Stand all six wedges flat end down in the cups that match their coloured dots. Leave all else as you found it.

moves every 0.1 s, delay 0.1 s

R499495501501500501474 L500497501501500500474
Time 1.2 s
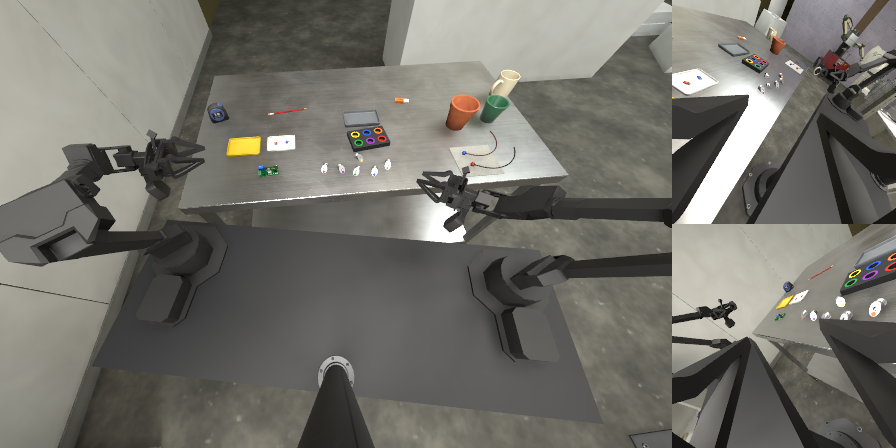C562 R551621351413508549548539578066 L409607359592521532537472412066

R497496506501499499500 L502498502500502500500
R494498513502498496500 L505499504499506499500
R490498520504497489500 L510501508501509505500
R487497521508495481500 L516502511506510515500
R486498521512494472500 L519504511514504525500
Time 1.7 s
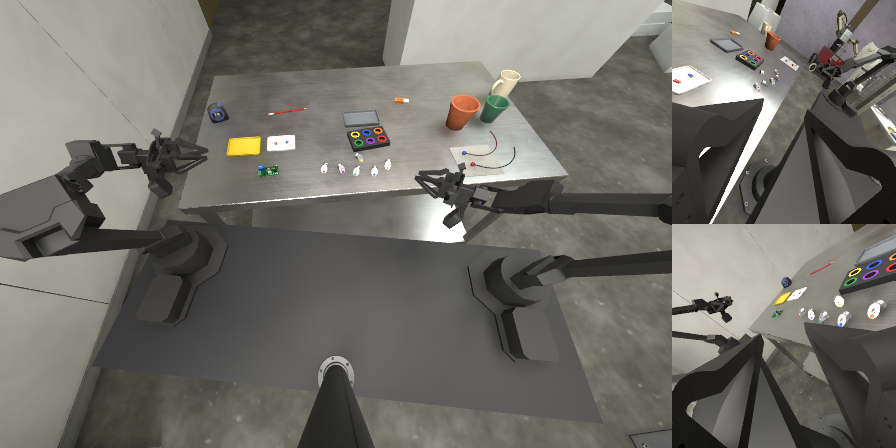C562 R548623356413520546550529582040 L413609361593528524531475408040

R487500522517494465500 L519506508522496531500
R488500523521493462500 L516505507529489531500
R489499524525492462500 L514504507532487528500
R489498524527489464500 L512503507531489523500
R487500524527486466500 L512503507528493519500
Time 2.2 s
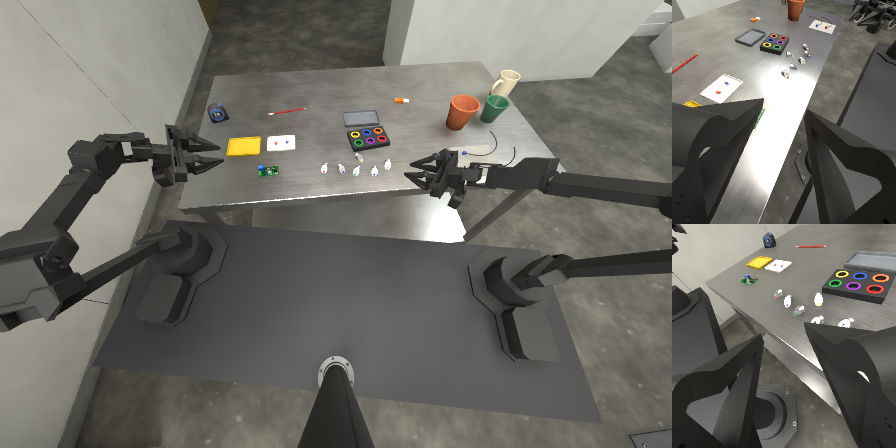C562 R544626363425548546545486588040 L419611363575548547542520412040

R486501524526483469500 L513503508524496516500
R486502524526481471500 L515504509521499515500
R486503523525479472500 L519503511520502515500
R486503523525479472500 L524500513521505516500
R486503523525479472500 L533502516521510521500
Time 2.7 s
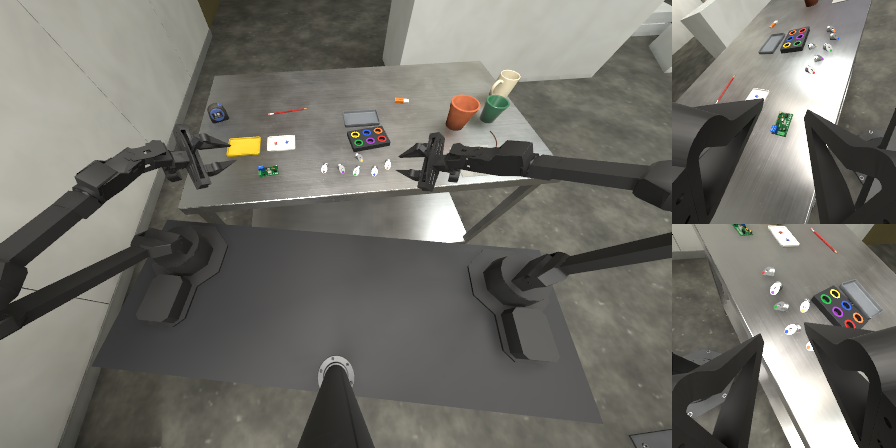C562 R540630371436562545508446584040 L426613366564546561534554423040

R486502522525478472500 L543506520520516527500
R486502522526478472500 L551508523520522532500
R486502522526478473500 L555510524521526535500
R485503520526478473500 L555511525521527536500
R485502520526478473500 L555512526522528535500
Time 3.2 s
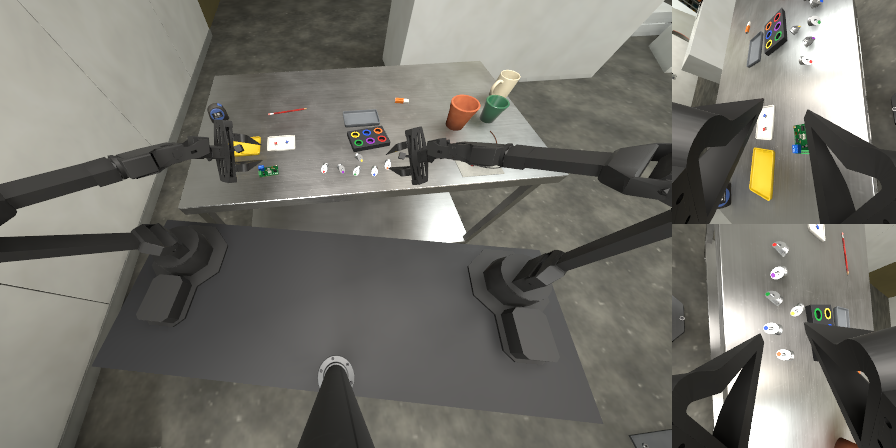C562 R535634378449570549461430559040 L444620374558559556484576436040

R486502519526478473500 L554514526524528534500
R488502517526477472500 L554516525525529533500
R489503516526477471500 L553518523526528531500
R488503516525478470500 L552520523528528530500
R488504515524481468500 L550520522528527531500
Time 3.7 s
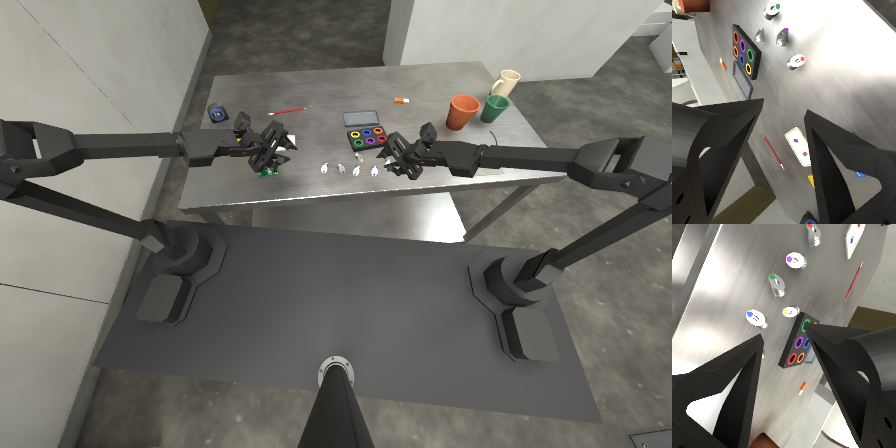C562 R531639384462571560419444515040 L466631384548567556428567481040

R488504514522485466500 L548518523529526532500
R490503512520492465500 L543517520530521535500
R492501511520500465500 L537517517531514537500
R493500509518505468500 L531517513531508535500
R494500507517506473500 L526515509528504530500
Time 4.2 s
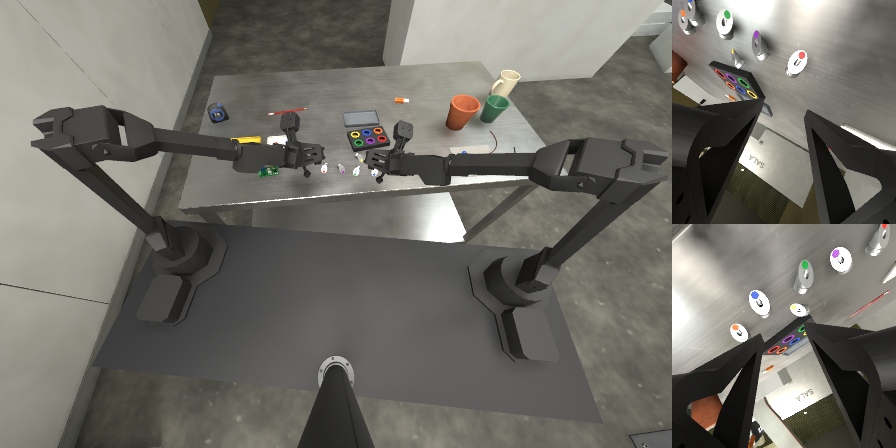C562 R529644388493566575401488501040 L480642390529563572404522519040

R494500506513504481500 L519513507521502521500
R496501505509502489500 L513510506513501512500
R496499505505500495500 L508504505506501505500
R497496504503500498500 L505499504
hold
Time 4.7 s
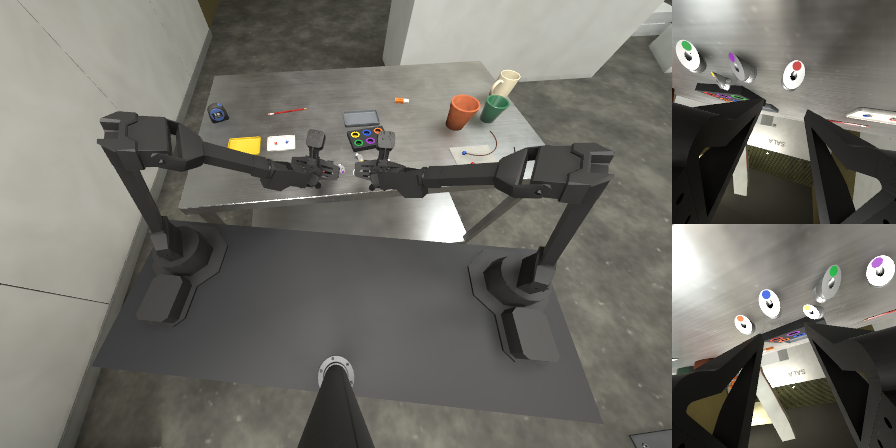C562 R529647388504560580400502503040 L483648391520558579403503523040

hold
L504492503
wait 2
R498496504
R500501506
R500505510502500501500
R500509513
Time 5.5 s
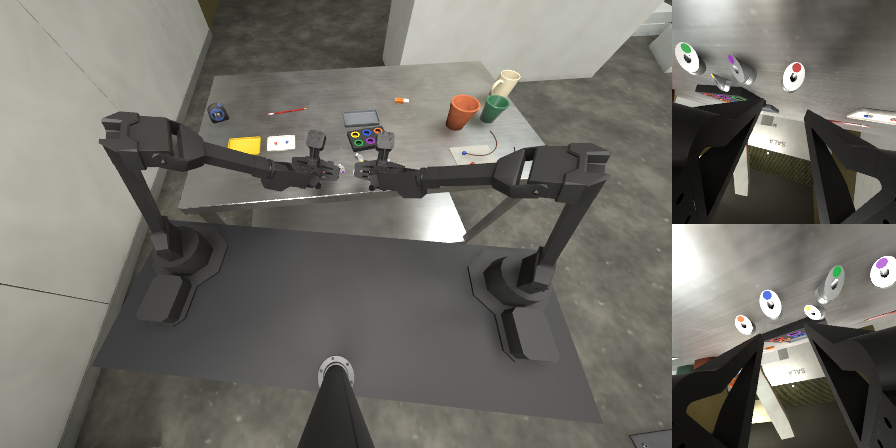C562 R529648389504559581400503503040 L483648391520558579403503523040

R500512514501501500500
R498512513
R497507510
R496503507
hold
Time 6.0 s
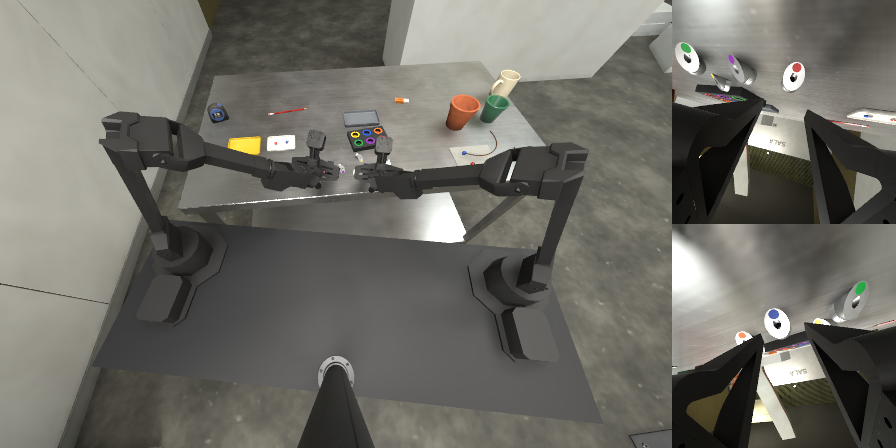C562 R530655392506560580400504504040 L483648391520558579403503523040

hold
hold
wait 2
R497495503501499501495
R499498502501499501492
R500499502
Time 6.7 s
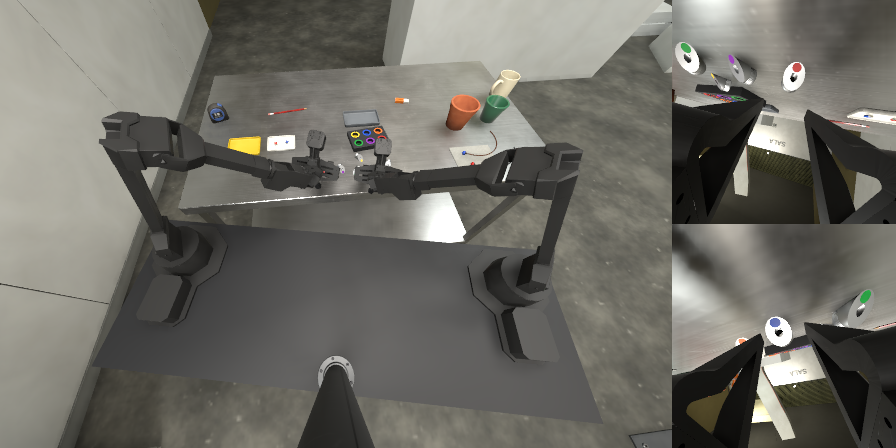C562 R530656393506560580400504504032 L483648391520557579403503523040

hold
hold
hold
R500497502
R500497502501500501468
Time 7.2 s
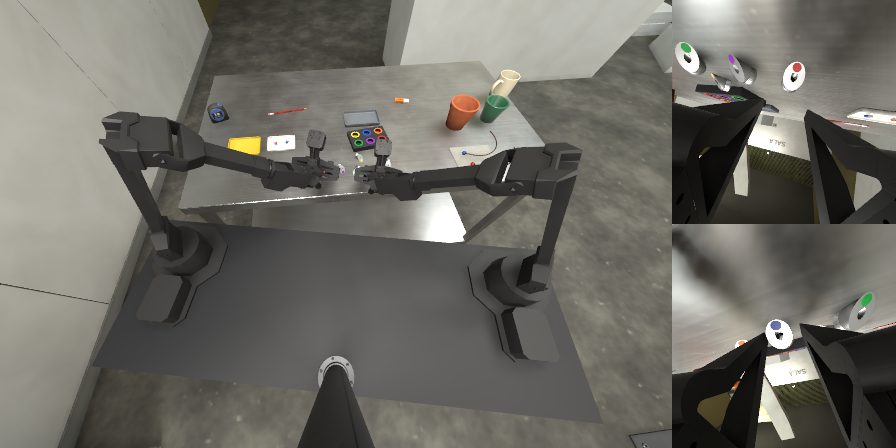C562 R530657393505559580400504503032 L483648391520557579403503523040

hold
hold
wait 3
R498484504500501507500
R496472506499503515500
R496466511494506528500
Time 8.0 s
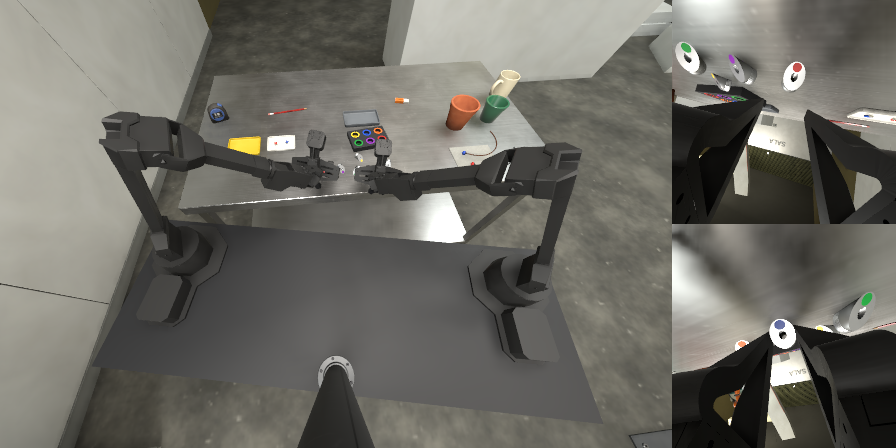C562 R530657393504561579400500504021 L483648391520557579403503523040

R496462517490508540500
R496460527488513548500
R495461534487518552500
R493469539487523551500
R490476542487527550500
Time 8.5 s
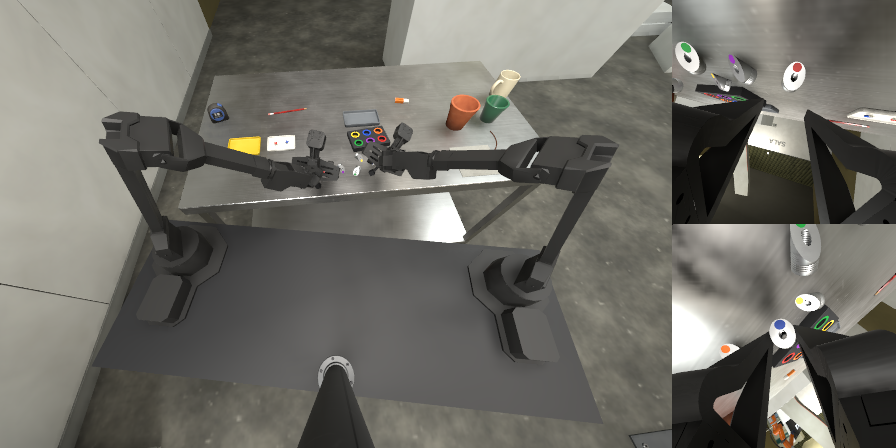C562 R529649403478570568424444533021 L483648391520557579403503523040

R491479543486531548500
R493486544484533545500
R494485546483534544500
R493483547482534543500
R493484547481534543500
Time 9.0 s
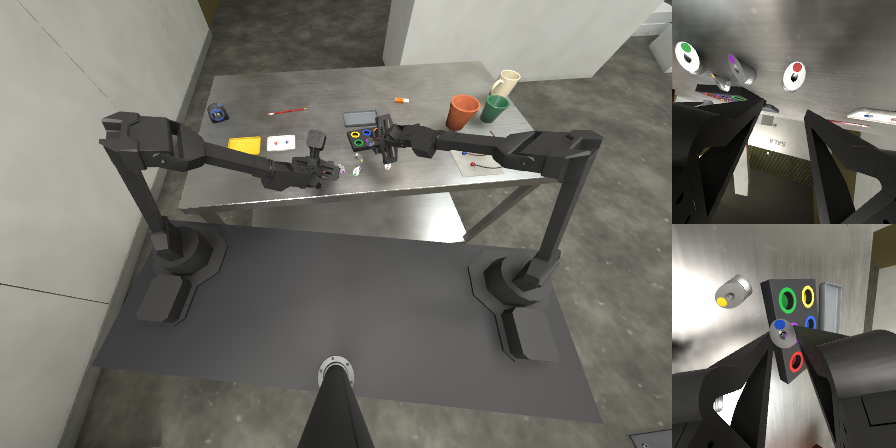C562 R527647418468570564482429569021 L483648391520557579403503523040

R494486546480534543500
R494487544479533543500
R494488542478530542500
R494488537478526538500
R495489530480520533500
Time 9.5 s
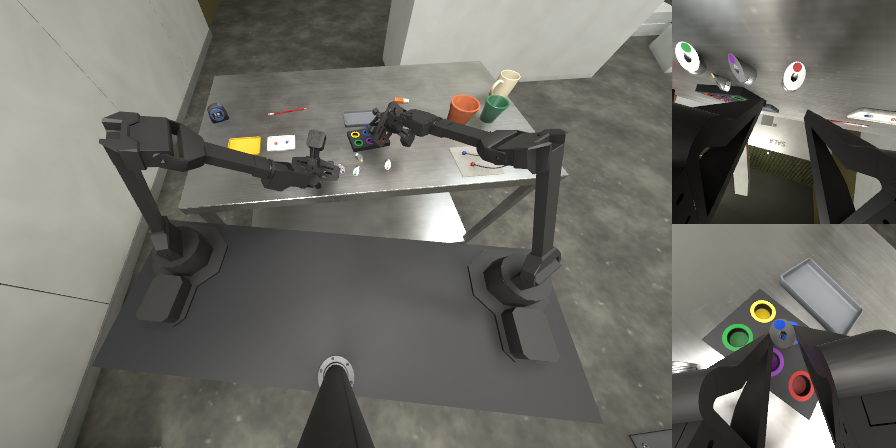C562 R526647434457569558549464579021 L483648391520557579403503523040

R495490521486514524500
R495491514492508516500
R495490508497504509500
hold
hold
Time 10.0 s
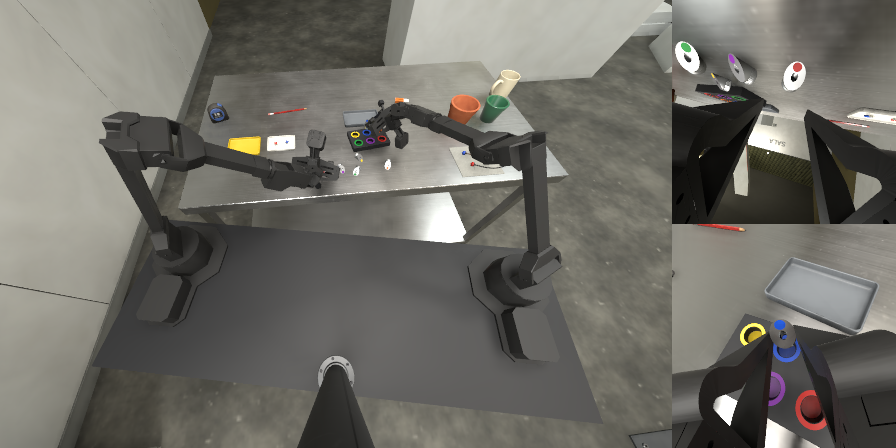C562 R525648439450568554564488575021 L483648391520557579403503523040

hold
hold
R499487504502501502500
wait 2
R500492503501499503500 L502498503
R501496502500499503500 L500504504501501499500
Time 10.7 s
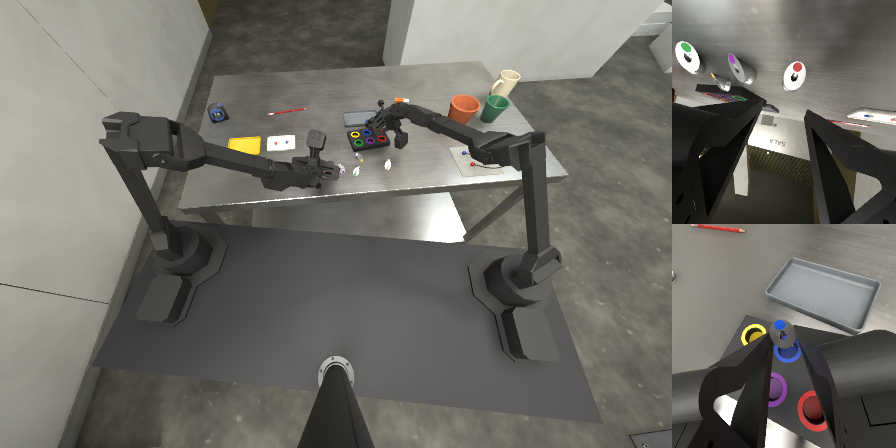C562 R525648439450568554565489575021 L483648391521557579403503523040

R502500502 L500508506
R502503502500500502500 L500511508
R501504501 L502511511501501500500
R500503501 L505510512501501499500
R500501501 L506508512
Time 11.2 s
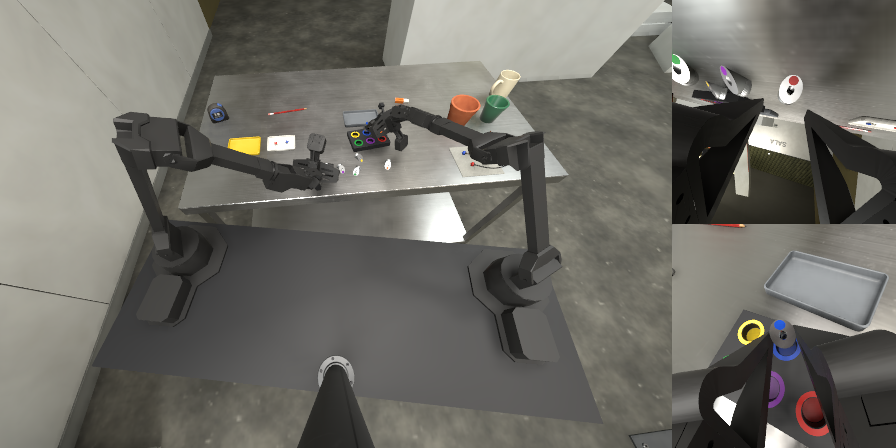C562 R525652439448567552564490576021 L483654393521557579403503524040

L507505511
R501486500503500502500 L506502508
R501476500504500503500 L506500506
R500481500502500501500
R497486501499500499500
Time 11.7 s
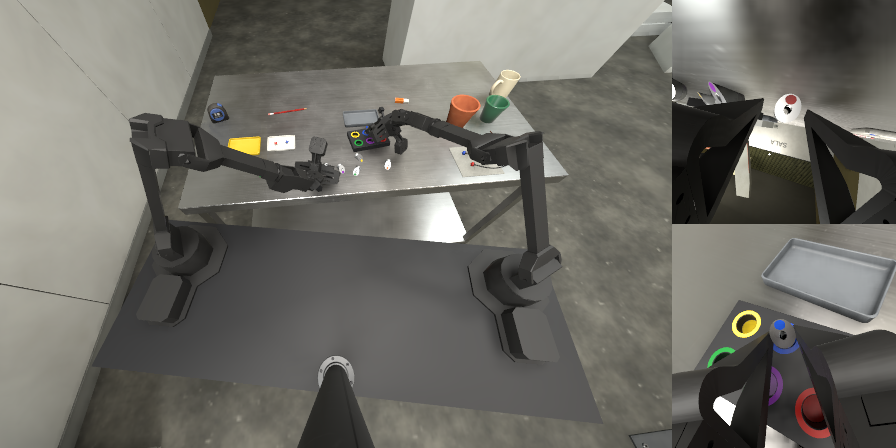C562 R526655438448568551564491577021 L484658395521557579403503524040

R496489503493500495500 L504493504
R496490506490500492500
R497493505491500492500
hold
R499494501
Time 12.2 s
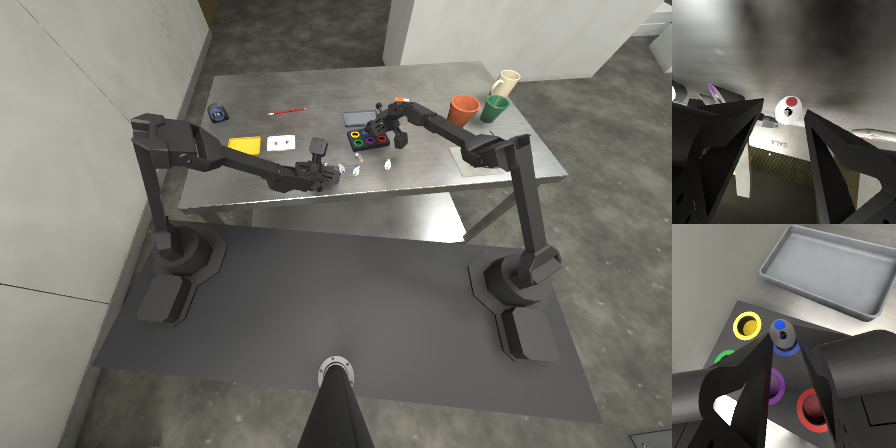C562 R525654439454578543564495577021 L484658395521557579403503524040

hold
hold
R497478501510499507500
R497462502519499512500
R496455504520500513500
R496453506
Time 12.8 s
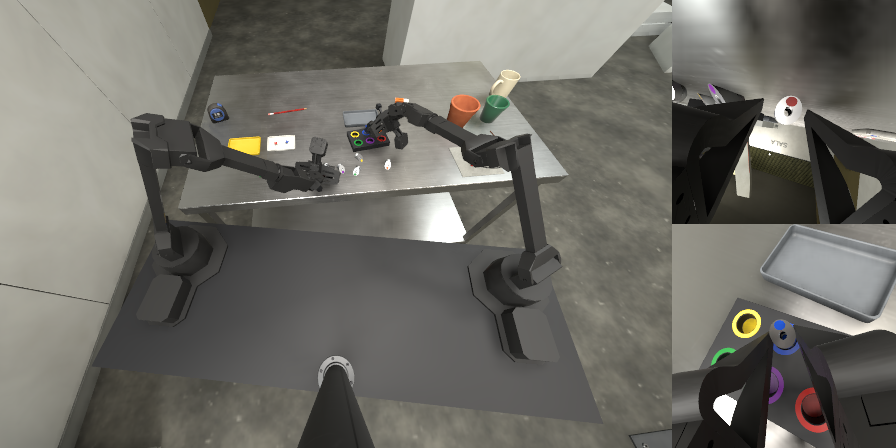C562 R525654439450572548562491578021 L484658395521557579403503524040

R497471505507502506500
R498496500502501502500
R499505498500500501500
R499503498501500501500
R500490498502500502500
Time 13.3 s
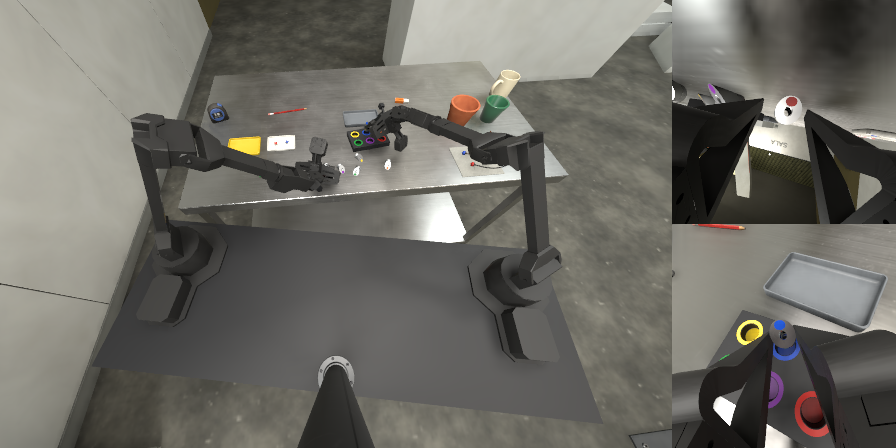C562 R525653439448567553564490576021 L484658395521557579403503524040

R500478498504500502500
R499481499502500501500
R497487500499499499500
R495490502493499495500
R495491505489500492500
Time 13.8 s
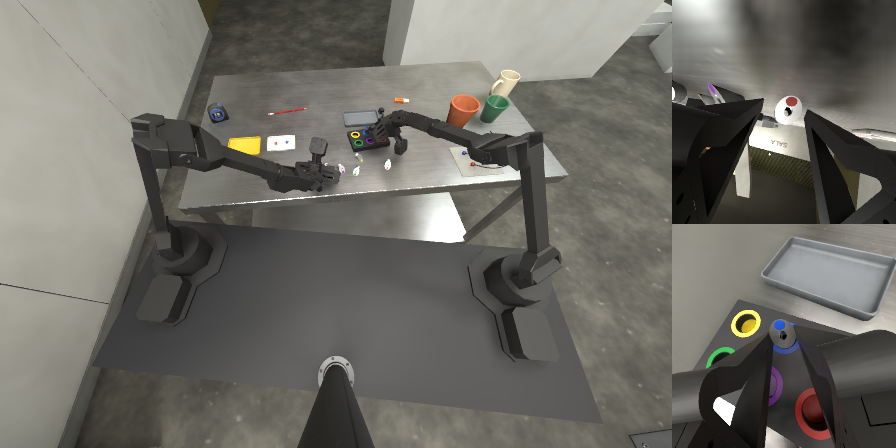C562 R526655438448569551564492577021 L484658395521557579403503524040

R496493505491500492500
R497490503
R497488502500499498500
hold
hold
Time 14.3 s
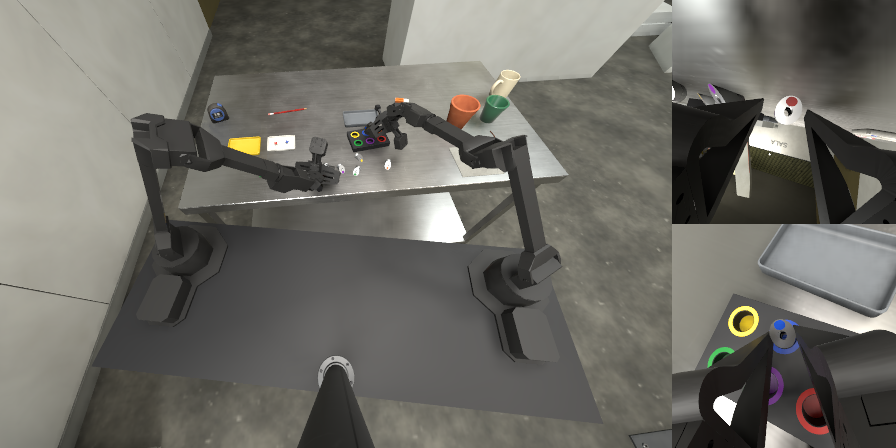C562 R525656438455579542563495577021 L484658395521557579403503524040

R496487502502500501512 L504493503501500498460
hold
hold
hold
hold
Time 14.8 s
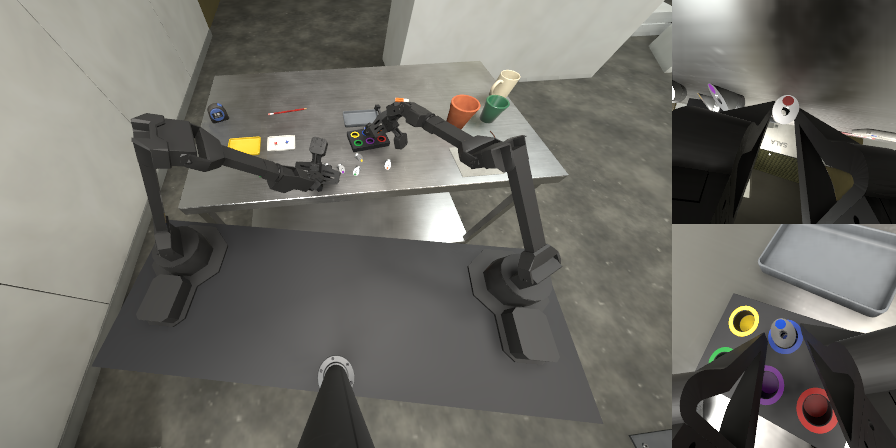C562 R525656438455579542563495577033 L484658395521557579403503524020

hold
R498470501506498500500 L505480503503499496500
R499455498511496497500 L506471503504497495500
R503447489519490488500 L505472502505494496500
R505442482527484480507 L505477501505490498500
R506449474531477471500 L505483500504485500500
R507460469531472466500 L504491500503480502500
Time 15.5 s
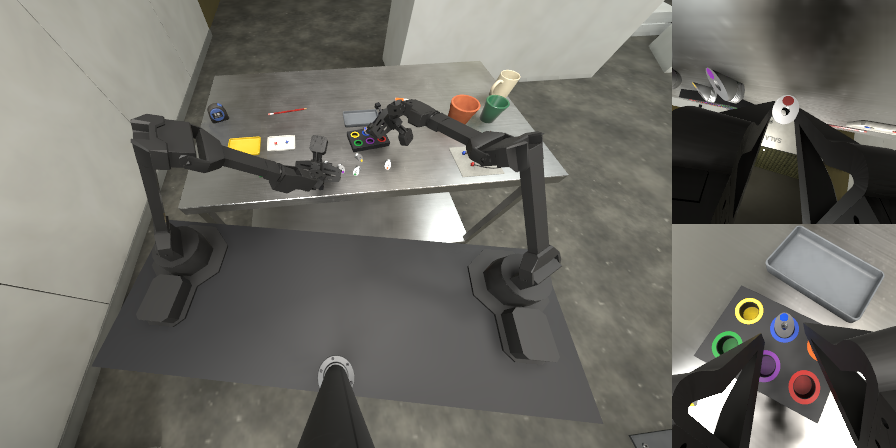C562 R529648432467578553542462582040 L484654396511554583401501512020

R508467467529469463500 L503499500500477503500
R511470468526467461500 L502502500499477503500
R513472468524467460500 L502504500498481502500
R514475467522467459500 L502504500499485502500
R515477466520468459500 L503502500499490501500
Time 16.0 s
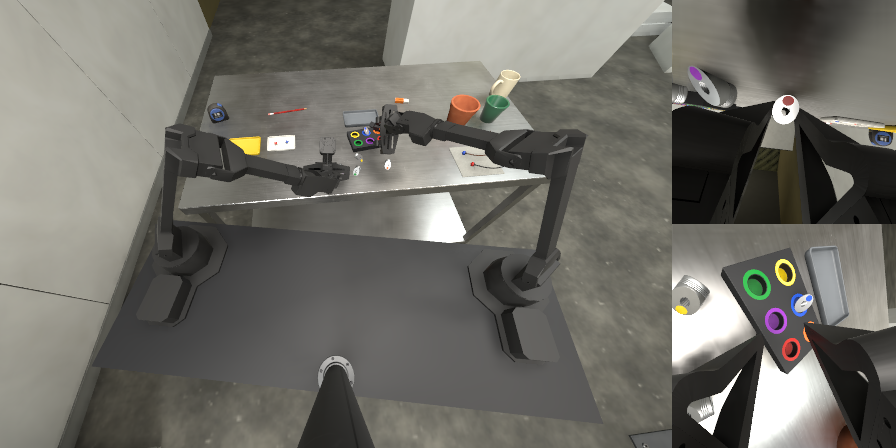C562 R533646419482575564480434572040 L483657395486556582401496487020

R515480466518468457500 L504500499
R516482467516470455500 L504497499500497499500
R515484468515471454500 L504497499500499499514
R514486470515474453500
R512488472515476453500
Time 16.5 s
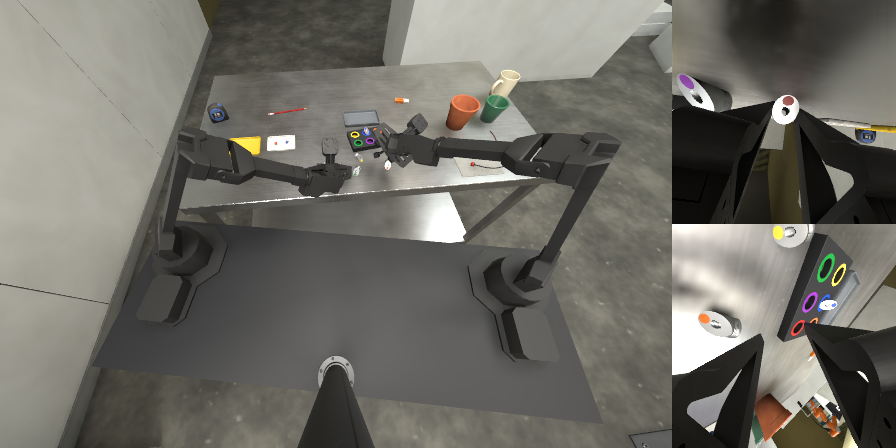C562 R540647404502567574413464535040 L483658395481556580402494481034

R511495476514479456500
R509502480511482461500
R507505487507487472500
R505507493504492482500
R503505497
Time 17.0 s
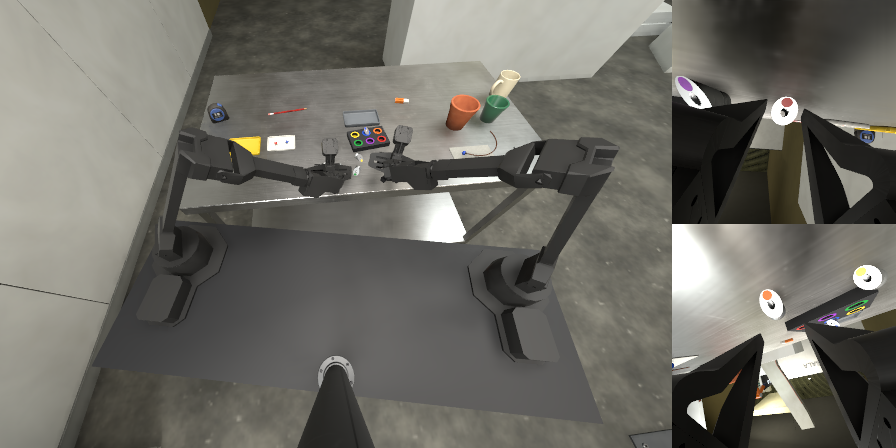C562 R543650397513555582401503513040 L483658395481556580402494481034

hold
hold
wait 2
R500500503501499500500 L504480500502501496500
R500505506501498501500 L503464500503501493500
R498508511 L502443499504500490500
